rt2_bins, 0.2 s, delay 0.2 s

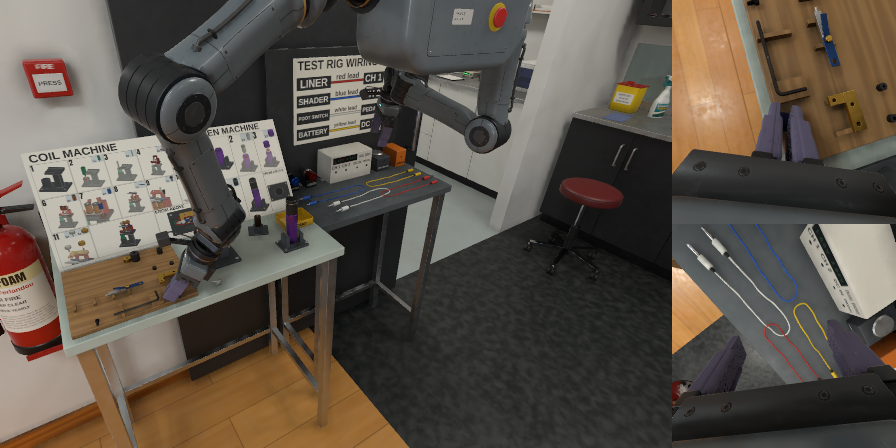R 391 -218 1098, 19 8 -98, 91 -40 14, 94. L 162 555 911, 24 55 -80, 92 -40 0, 11. Base. Camera -601 650 1523, 70 -50 -51, -56 -83 5

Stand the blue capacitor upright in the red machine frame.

0 128 128 128 128 128 128 0 136 115 133 124 128 126 255 128 128 128
